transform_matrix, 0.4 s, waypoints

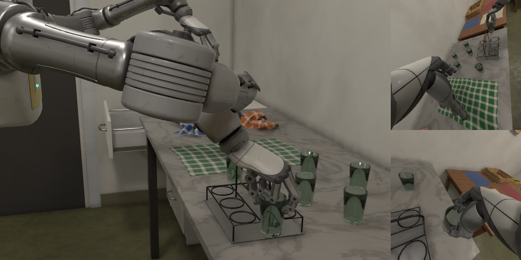R 598 -294 931, 20 17 -97, 67 -74 1, 48, tips 13 18 134, 25 82 136, 6 82 135, -11 46 60. L 620 374 1163, 0 0 -100, -63 78 0, 104, tips 9 10 133, 25 -112 135, 6 -113 135, -11 -113 131. Base. Camera 216 -1063 1319, 26 93 -26, 96 -27 0
right matrix: 0.712 0.674 0.197 0.598 0.652 -0.739 0.171 -0.294 0.261 0.007 -0.965 0.931; gripper: 0.048; thumb: 0.013 0.018 0.134; index: 0.025 0.082 0.136; middle: 0.006 0.082 0.135; ring: -0.011 0.046 0.060
left matrix: -0.776 -0.631 0.000 0.620 -0.631 0.776 0.000 0.374 0.000 0.000 -1.000 1.163; gripper: 0.104; thumb: 0.009 0.010 0.133; index: 0.025 -0.112 0.135; middle: 0.006 -0.113 0.135; ring: -0.011 -0.113 0.131
base: 0.000 0.000 0.000

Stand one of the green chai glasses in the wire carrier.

right matrix: 0.829 0.513 0.223 0.572 0.497 -0.858 0.129 -0.242 0.257 0.004 -0.966 0.943; gripper: 0.033; thumb: 0.013 0.036 0.131; index: 0.024 0.073 0.134; middle: 0.006 0.073 0.133
left matrix: -0.776 -0.631 0.000 0.620 -0.631 0.776 0.001 0.373 -0.001 0.000 -1.000 1.163
